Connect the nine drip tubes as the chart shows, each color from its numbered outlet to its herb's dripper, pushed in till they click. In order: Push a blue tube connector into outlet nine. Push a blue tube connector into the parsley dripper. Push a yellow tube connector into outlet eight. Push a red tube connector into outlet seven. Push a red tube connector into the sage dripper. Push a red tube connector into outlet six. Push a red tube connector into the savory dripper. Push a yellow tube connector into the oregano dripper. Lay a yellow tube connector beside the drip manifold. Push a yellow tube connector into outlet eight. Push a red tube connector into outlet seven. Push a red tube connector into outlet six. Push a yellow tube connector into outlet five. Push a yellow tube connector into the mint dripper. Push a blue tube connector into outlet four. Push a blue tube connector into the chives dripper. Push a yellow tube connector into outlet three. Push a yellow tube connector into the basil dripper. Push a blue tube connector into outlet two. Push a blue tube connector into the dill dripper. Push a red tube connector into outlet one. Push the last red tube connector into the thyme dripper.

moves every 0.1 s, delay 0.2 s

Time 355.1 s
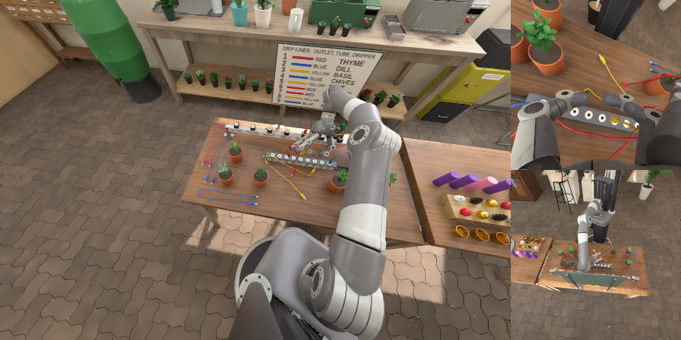C561 R578677373482572433403475499021t500477658i530624657m500521660r470630652e582594326 E535561

Rr500505491
Rr500505492
Rr500504492
Rr500504493
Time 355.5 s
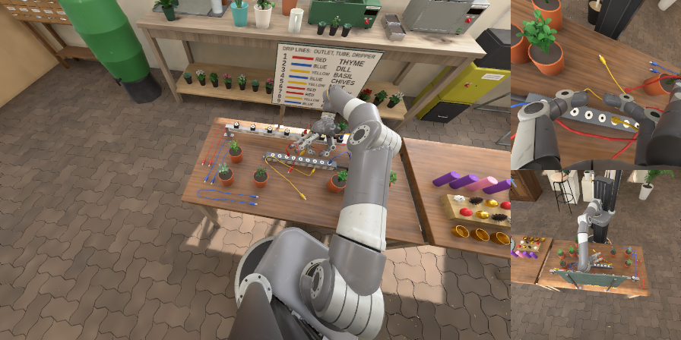C561 R578677373482572433403475499021t500477658i530624657m500521660r470632649e582594326 E535561

Rr500503493
Rr500503493
Rr500503494
Rr500503494
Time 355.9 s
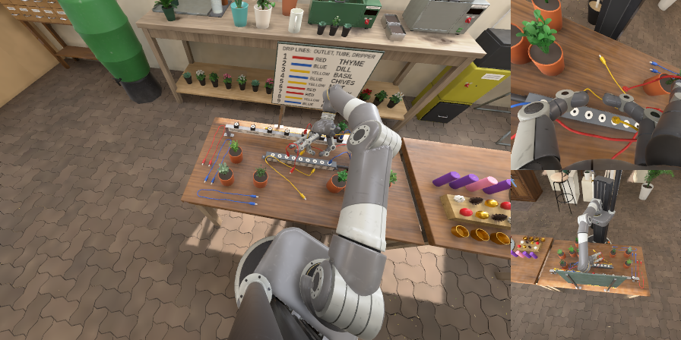C561 R578677373482572433403475499021t500477658i530624657m500521660r470632649e582594326 E535561

Rr500503494
Rr500503494
Rr500503493
Rr500504493
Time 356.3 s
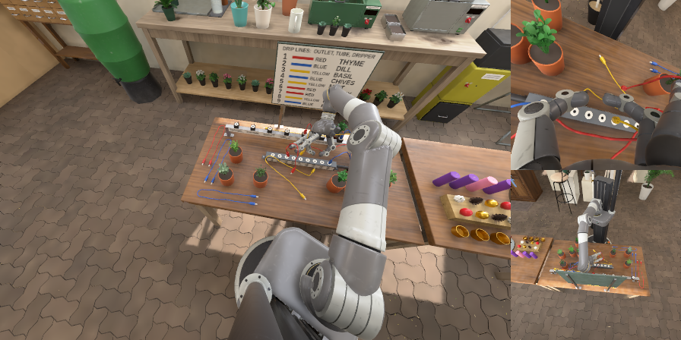C561 R578677373482572433403475499021t500477658i530624657m500521660r470631650e582594326 E535561

Rr500504493
Rr500504493
Rr500504493
Rr500504493
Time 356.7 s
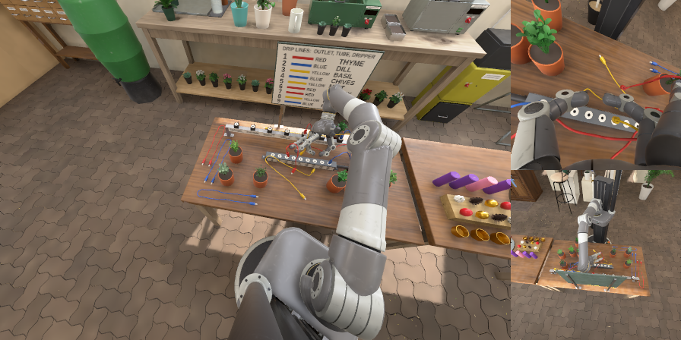C561 R578677373482572433403475499021t500477658i530624657m500521660r470631651e582594326 E535561

Rr500504493
R500499497r500504493
R499499494500499500500r500504493
R498498489r500504493
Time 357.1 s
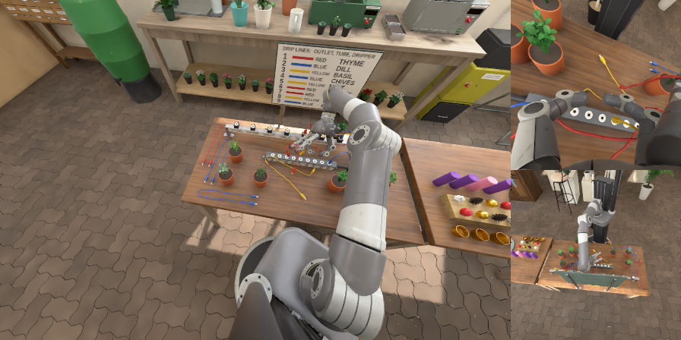C561 R578677372482572433403476499021t500477658i530624657m500521660r470631651e582594326 E535561

R497498485501499500500r500504493e515482489
R496497480502499500500r500504493
R495497476502498500500r500504493
R494496473r500504493
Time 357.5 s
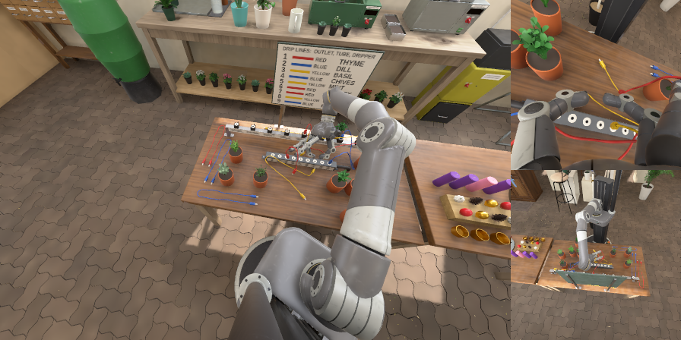C561 R577677367484573433403476497021t500477658i530624657m500521660r470631651e586589323 E535561

R494496472501499500500r500504493
R496497472502499499500r500504493
R496497472502499499500r500504493
R496496472502499498500r500504493
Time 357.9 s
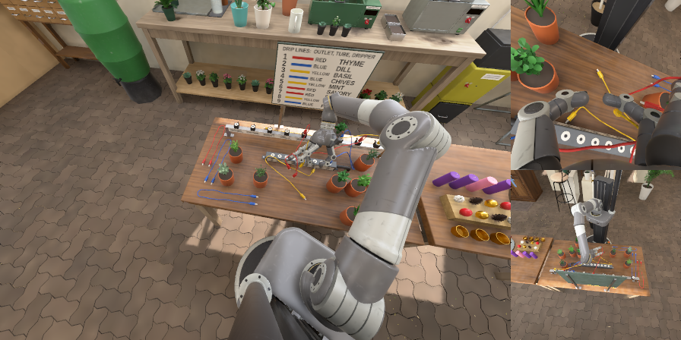C561 R574676355486574435403477494021t500477658i530624657m500521660r470631651e592577316 E535561

R496496473502499498500r500504493
R497497477501499498500r500504493
R498498482501499498500r500504493
R498499487r500504493
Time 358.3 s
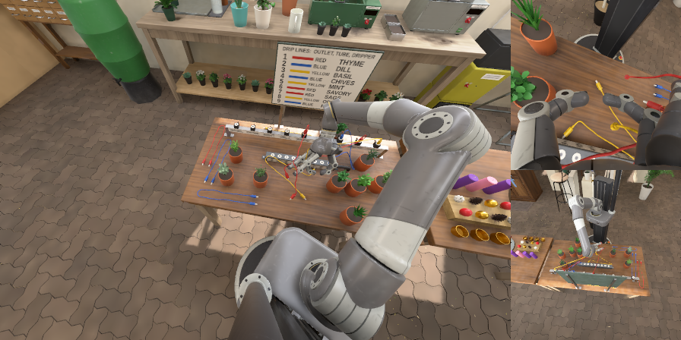C560 R573675343489577437402481493021t500477658i530624657m500521660r470631651e595566308 E535561

R498498491r500504493
R498499496500499499500r500504493
Rr500504493
R499500500r500504493
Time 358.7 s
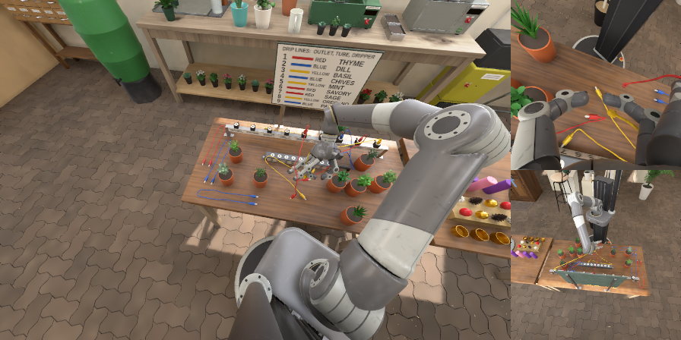C560 R572674338490577437402482493021t500477658i530624657m500521660r470631651e596562304 E535561

Rr500504493
Ri500501500r500504493
Rr500504493
Rr500504493
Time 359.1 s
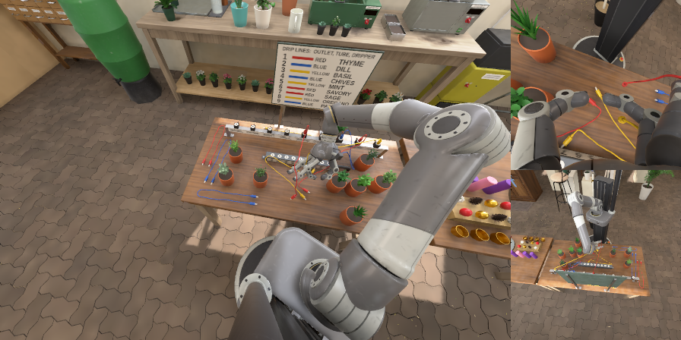C561 R572674338490577437402482493021t500477658i530624657m500521660r470631650e596562304 E535561

Rr500504493
Rr500504493
Ri500502498r500504493
Rr500504493
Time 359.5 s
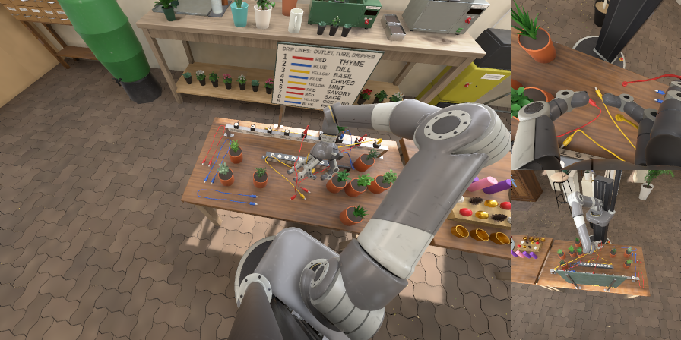C561 R572674338490577437402482493021t500477658i530623658m500521660r470631650e596562304 E535561

Ri500503497r500504493
Ri500504496r500504493
Rr500504493
Ri500504495r500504493
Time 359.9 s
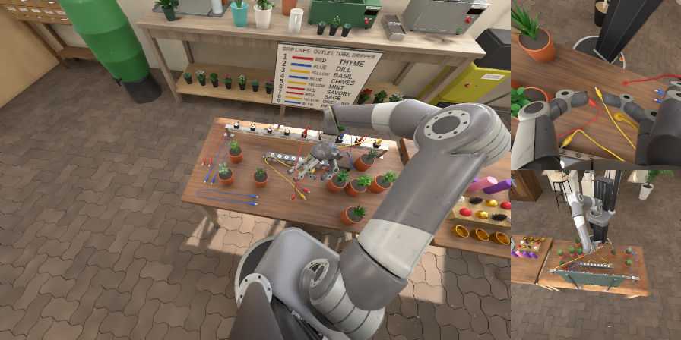C561 R572674338490577437402482493021t500477658i530623658m500521660r470631650e596562304 E535561

Ri500505495r500504493
Ri500505494r500504493
Ri500504495r500504493
Ri500503495r500504493
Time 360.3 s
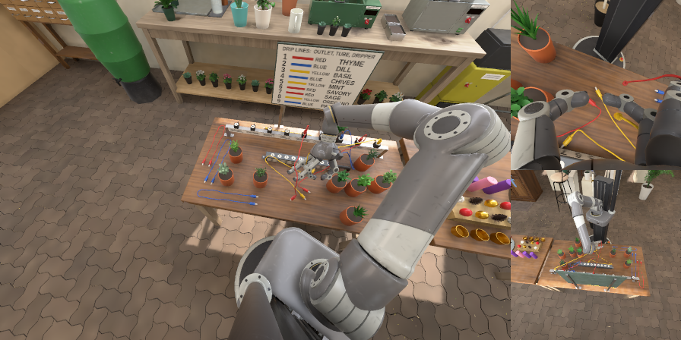C561 R572674338490577437402482493021t500477658i530624658m500521660r470631650e596562304 E535561

Ri500503495r500504493
Ri500504493r500504493
Ri500506492r500504493
Ri500507490r500504493
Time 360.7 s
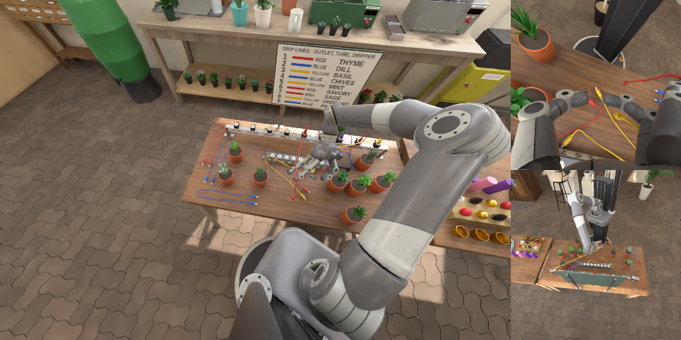C561 R572674338490577437402482493021t500477658i530623658m500521660r470631650e596562304 E535561

Ri500508489r500504493
Ri500509488r500504493
Ri500509488r500504493
Ri500508489r500504493
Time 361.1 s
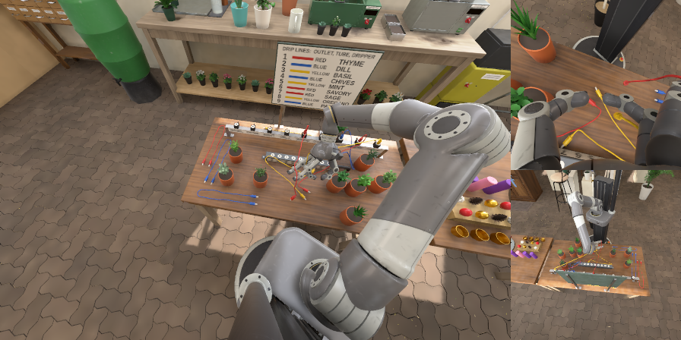C561 R572674338490577437402482493021t500477658i530626655m500521660r470631650e596562304 E535561

Ri500507489r500504493
Ri500506490r500504493
Ri500505491r500504493
Ri500499500r500504493
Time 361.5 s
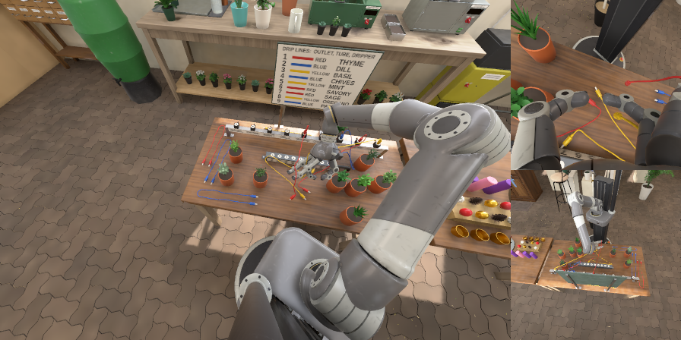C561 R572674338490577437402482493021t500477658i530631650m500521660r470631650e596562304 E535561

Ri500494506r500504493
Ri500494506r500504493
Rr500504493
Ri500501499r500504493
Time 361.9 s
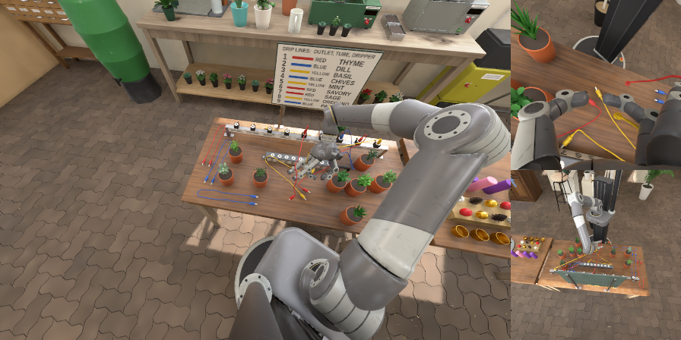C561 R572674338491577437402482493021t500477658i530626656m500521660r470631650e596562304 E535561

Rr500504493
Ri500505495r500504493
Rr500504493
Ri500506494r500504493
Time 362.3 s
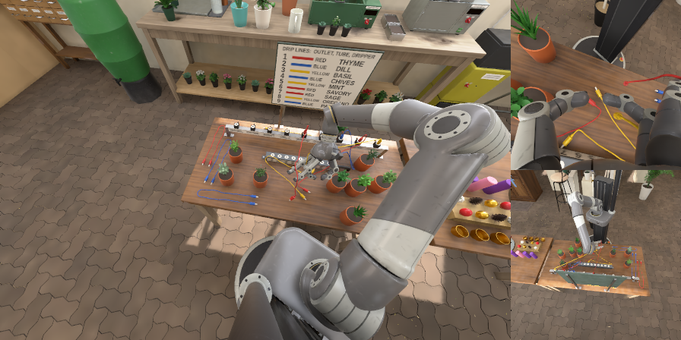C561 R572674338491577437402482493021t500477658i530622659m500521660r470631650e596562304 E535561

Ri500506493r500504493
Ri500507493r500504493
Ri500505494r500504493
Ri500504494r500504493
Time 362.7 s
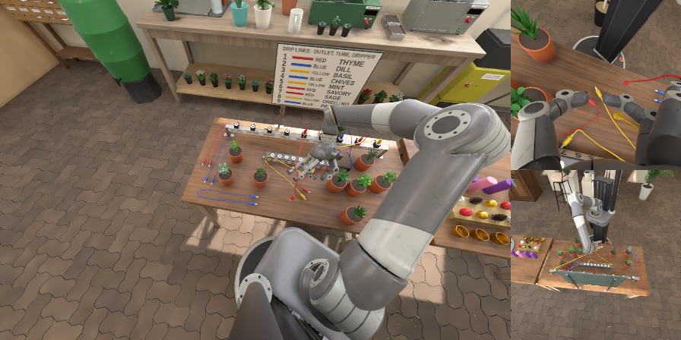C561 R572674338491577437402482493021t500477658i530624658m500521660r470631650e596562304 E535561

Ri500503495r500504493
Ri500504494r500504493
Ri500505492r500504493
Ri500507491r500504493
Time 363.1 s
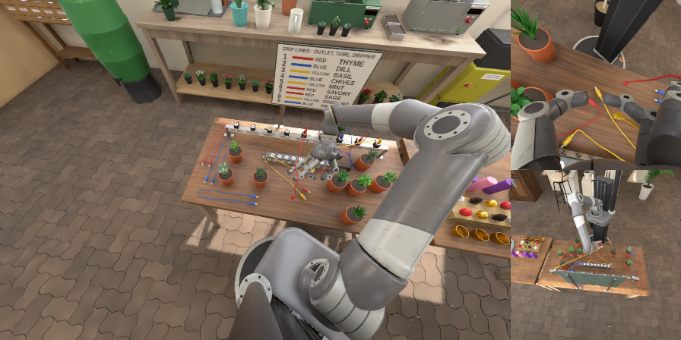C561 R572674338491577437402482493021t500477658i530624657m500521660r470631650e596562304 E535561

Ri500508489r500504493
Ri500508489r500504493
Ri500508489r500504493
Ri500507489r500504493
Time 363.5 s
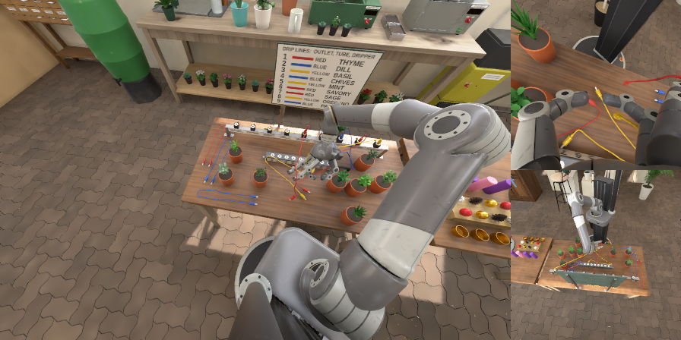C561 R572674338491577437402482493021t500477658i530627655m500521660r470631650e596562304 E535561

Ri500507490r500504493
Ri500506490r500503493
Ri500504493r500503493
Ri500497503r500503493
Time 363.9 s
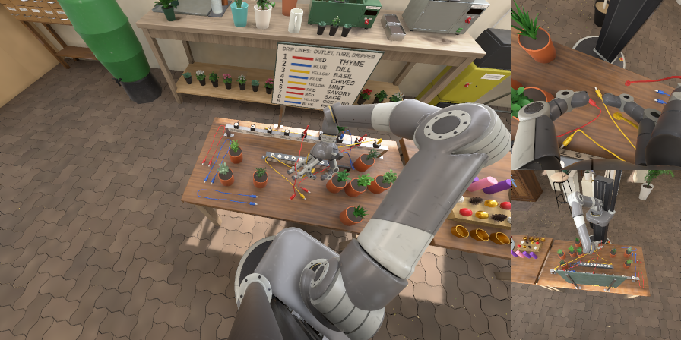C561 R572674338491577437402482493021t500477658i530631651m500521660r470631650e596562304 E535561

Ri500494506r500503493
Ri500495505r500503493
Rr500503493
Rr500503493
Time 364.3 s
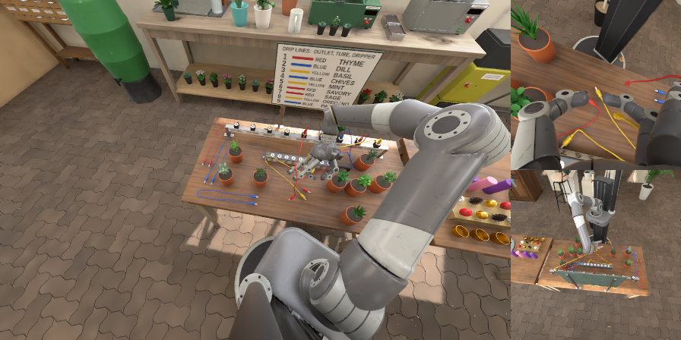C561 R572674338491577437402482493021t500477658i530625657m500521660r470631650e596562304 E535561

Ri500504496r500503493
Rr500503493
Ri500505495r500503493
Ri500505494r500503493
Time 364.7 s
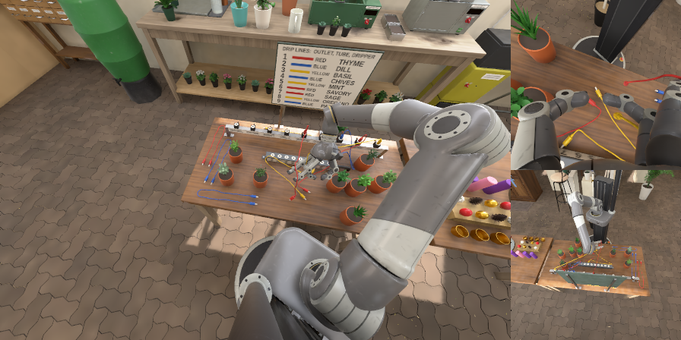C561 R572674338491577437402482493021t500477658i530623659m500521660r470631650e596562304 E535561

Ri500506494r500503493
Ri500504495r500503493
Ri500504494r500504493
Ri500504494r500504493
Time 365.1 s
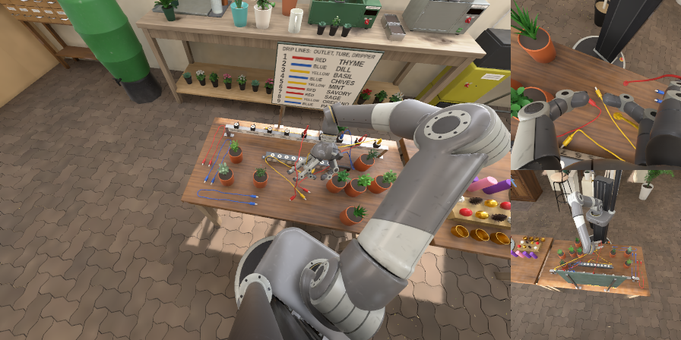C561 R572674338491577437402482493021t500477658i530624657m500521660r470631651e596562304 E535561

Ri500504493r500504493
Ri500505492r500504493
Ri500507491r500504493
Ri500508490r500504493
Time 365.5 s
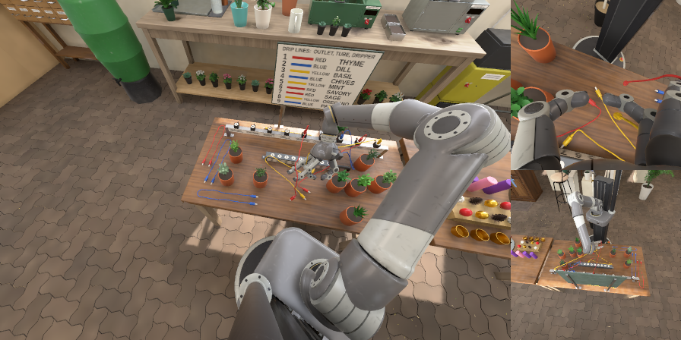C561 R572674338491577437402482493021t500477658i530624658m500521660r470631651e596562304 E535561

Ri500508489r500504493
Ri500508489r500504493
Ri500508489r500504493
Ri500507489r500504493
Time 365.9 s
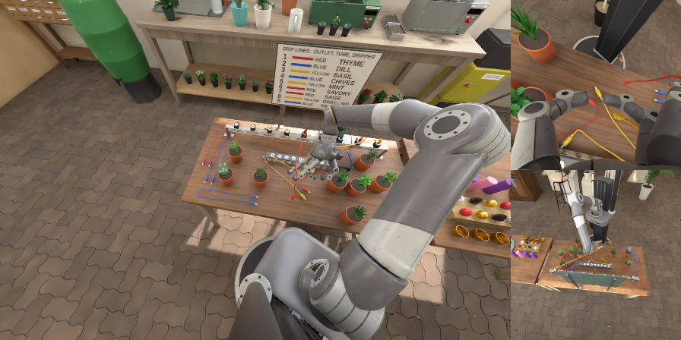C561 R572674338491577437402482493021t500477658i530627654m500521660r470631651e596562304 E535561

Ri500507490r500504493
Ri500506491r500504493
Ri500505491r500504493
Ri500497503r500503493
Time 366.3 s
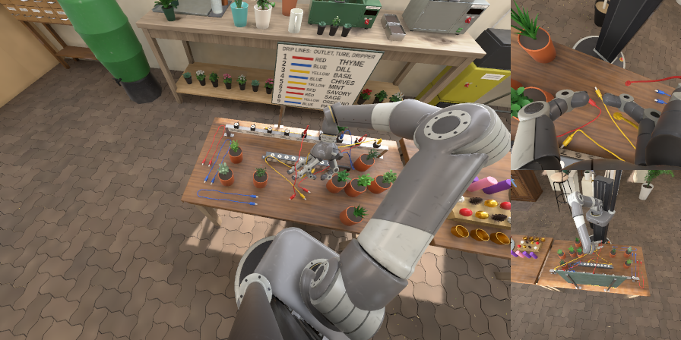C561 R572674338491577437402482493021t500477658i530631650m500521660r470631650e596562304 E535561

Ri500494506r500503493
Ri500494506r500503493
Rr500503493
Ri500501499r500503493
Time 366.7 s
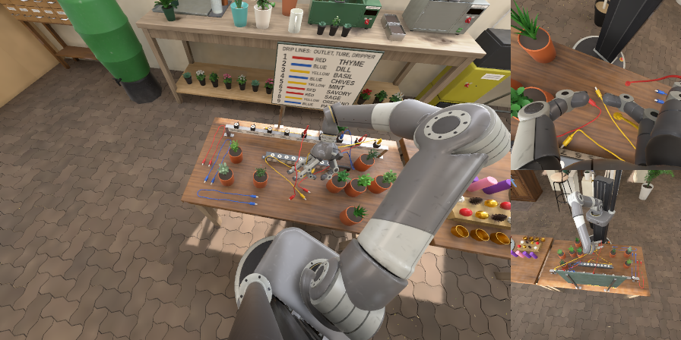C561 R572674338491577437402482493021t500477658i530625656m500521660r470631650e596562304 E535561

Rr500504493
Ri500505495r500504493
R498501501501499498500i500506494r500504493
R496502501502499496500r500504493
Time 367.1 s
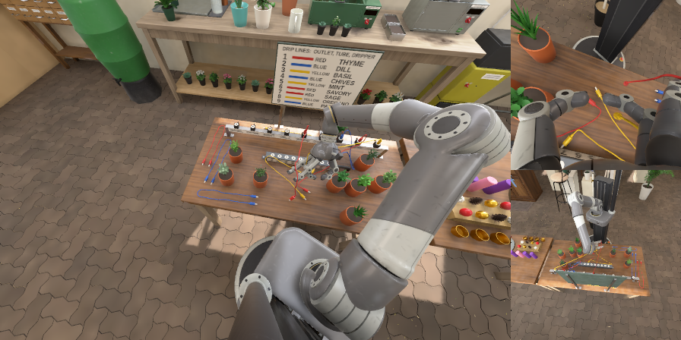C561 R572674338491577437402482493021t500477658i530622659m500521660r470631650e596562304 E535561

R493505502504499492500i500506493r500504493
R490507503506499488500i500506493r500504493
R488509504507499486500i500506493r500503493e484492504
R488509505508498484500i500506492r500503493e482492504
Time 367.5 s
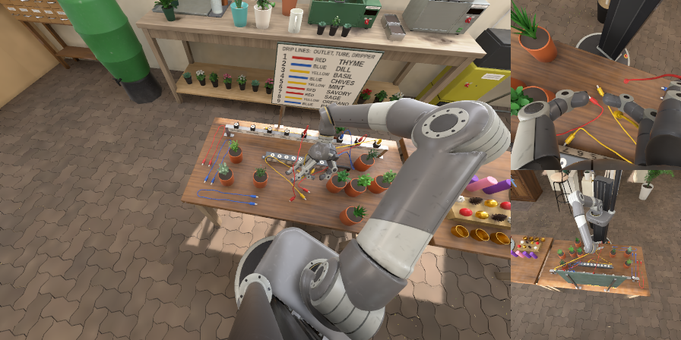C561 R571676339496580440401491494021t500477658i530624658m500521660r470631650e594561304 E535561

R491509504509498483500i500506492r500503493e479490504
R493507503510499483500i500506492r500503493e477489503
R495506503509499484500i500503497r500503493e477489503
R497505503509498484500i500502499r500503493
